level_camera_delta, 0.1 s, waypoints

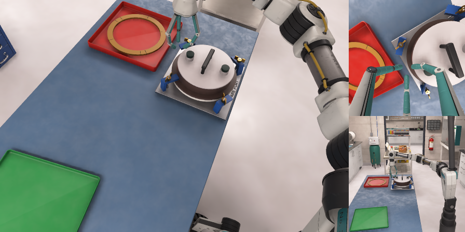R 88 681 726, 0 100 -1, 14 -1 -99, 29, tips 0 -21 199, 18 11 200, -18 10 199. Base. Camera 794, 9 85 52, 99 -10 0

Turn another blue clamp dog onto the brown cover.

R544499569501541500501t500500500i500500500m500500500 B500500500
